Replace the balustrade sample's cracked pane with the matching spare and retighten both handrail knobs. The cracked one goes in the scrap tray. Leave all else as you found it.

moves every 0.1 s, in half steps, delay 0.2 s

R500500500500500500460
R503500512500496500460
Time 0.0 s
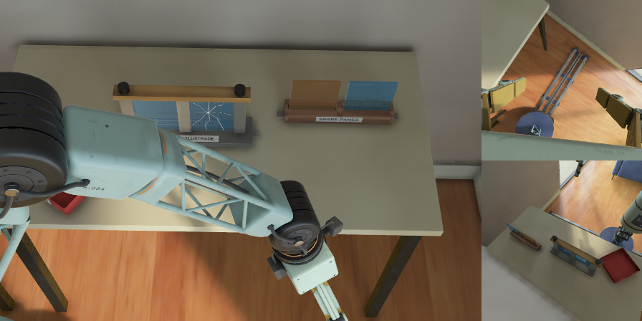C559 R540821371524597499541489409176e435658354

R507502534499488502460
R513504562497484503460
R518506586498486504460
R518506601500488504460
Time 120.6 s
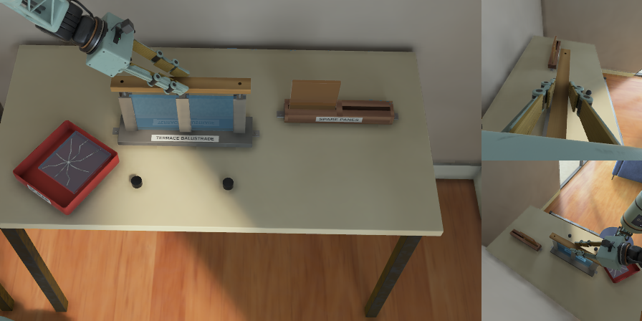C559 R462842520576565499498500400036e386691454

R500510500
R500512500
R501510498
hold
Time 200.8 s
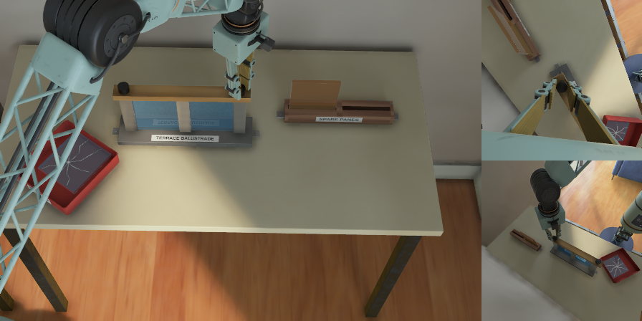C559 R502847519500600499433500426028e442701439

R500500500500580500500
R500500500500582500500
R500500500501582498500
R500500500501580498500
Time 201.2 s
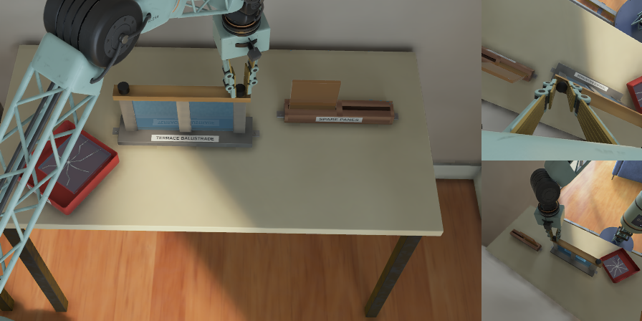C559 R502847519500600500402500479028e442701439

R500500500500580500500
R500500500500580500500
R500500500500580500500
R500500500500582500500
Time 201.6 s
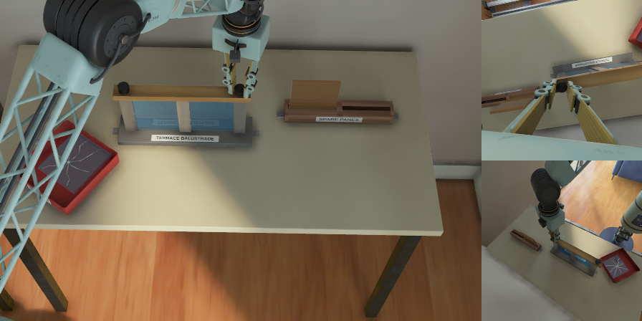C559 R502847519500600500408500540028e442701439

R500500500500582500500
R500500500500580500500
R500500500500580500500
R500500500500580500500
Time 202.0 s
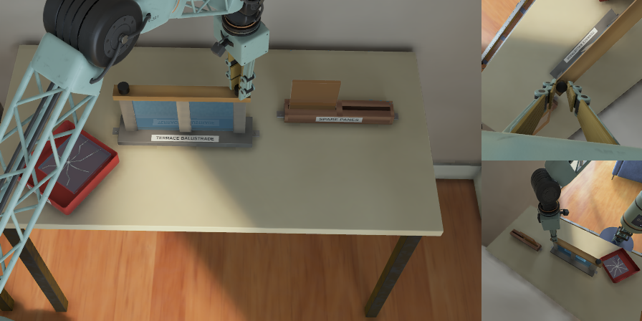C559 R502847519500600500449500586028e442701439

R500500500500582500500
R500500500500582500500
R500500500500580500500
R500500500500580500500
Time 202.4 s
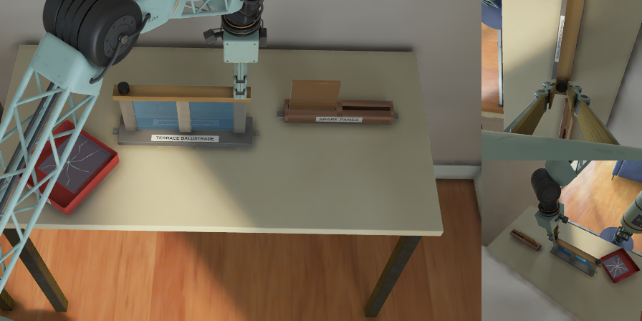C559 R502847519500600500508500600028e442701439

R500500500500580500500
R500500500500580500500
R500500500500582500500
R500500500500576500500
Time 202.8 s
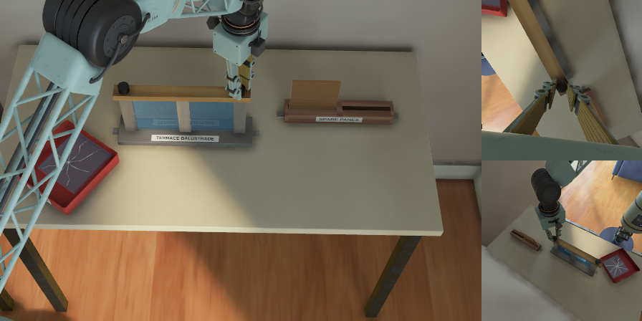C559 R502847519500600500564500577028e441701439

R500500500500476500500
hold
hold
hold
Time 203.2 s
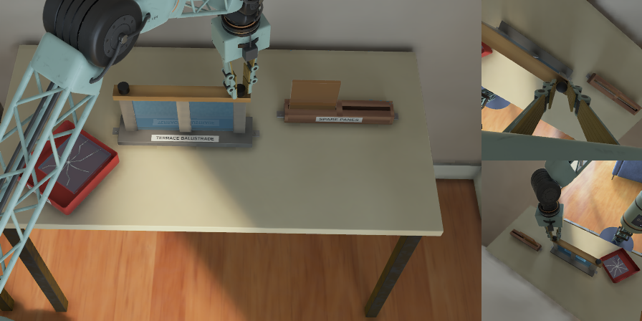C559 R502847519500600500587500550029e441701439

hold
R500500500500514500500
R500500500500528500500
R500500500500526500500
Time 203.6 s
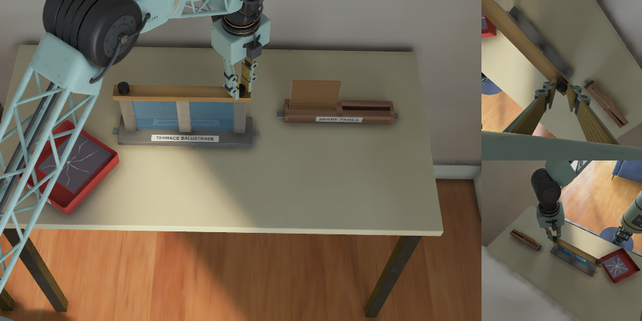C559 R502847519500600500578500563028e441701439

hold
hold
R500500500500504500515
hold
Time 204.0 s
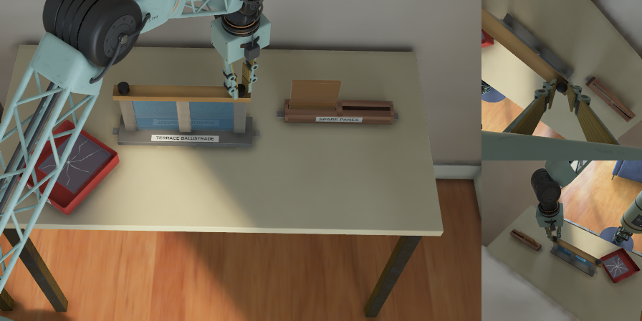C559 R502847519500600500585500553029e441701439

hold
hold
hold
hold
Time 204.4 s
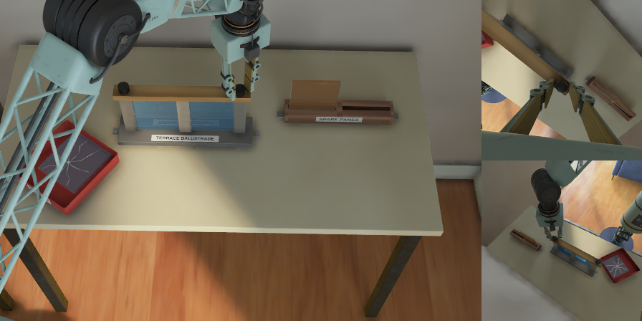C559 R502847519500600500585500552044e441701439

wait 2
R500478500500500500540
R501452498500500500540
R499426487500500500540
R500416474500500500540
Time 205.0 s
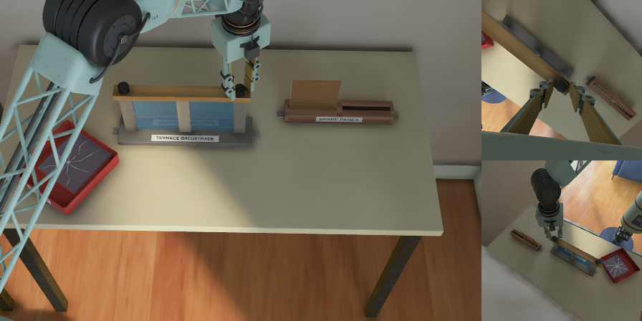C559 R502846519500600500586500552044e441700439

R498418454
R498432438
R498452443
R498466458
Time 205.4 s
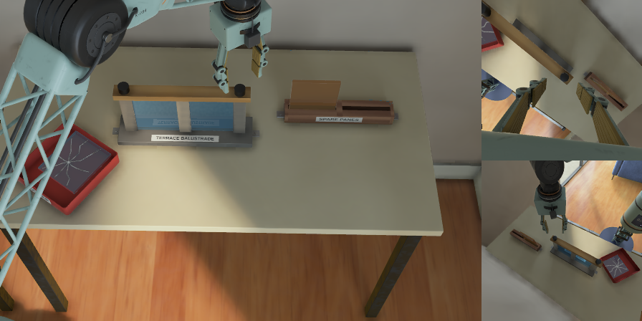C559 R502829514501600501586499552084e437690430

R500484480
hold
hold
hold
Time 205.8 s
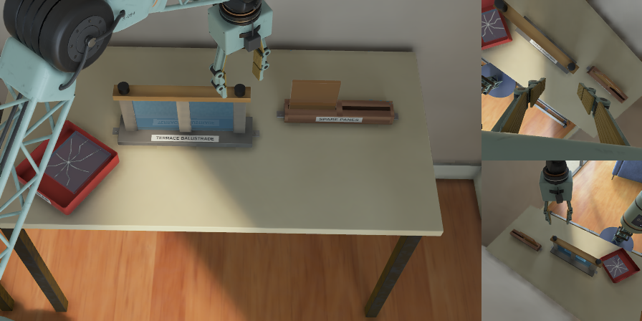C559 R502821504501600501586499552089e434682422

hold
hold
hold
hold
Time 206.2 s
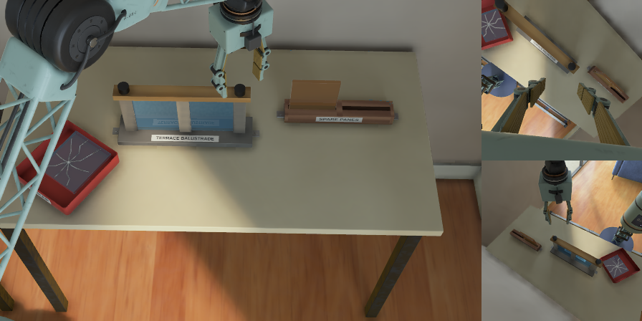C559 R502821504500600500586500552089e435683423

hold
hold
hold
hold
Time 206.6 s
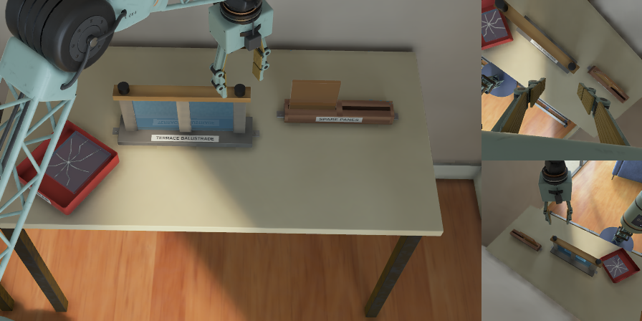C559 R502821504500600500586500552089e435683423

hold
hold
hold
hold
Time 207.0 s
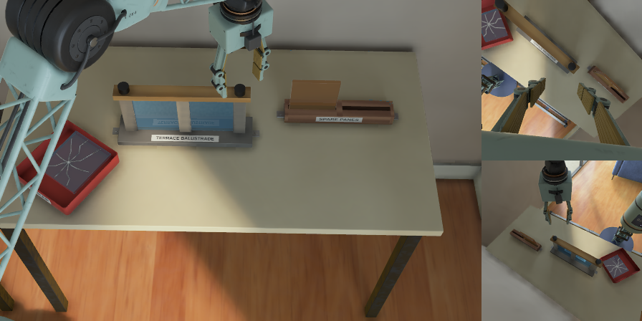C559 R502821504500600500586500552089e435683423

done
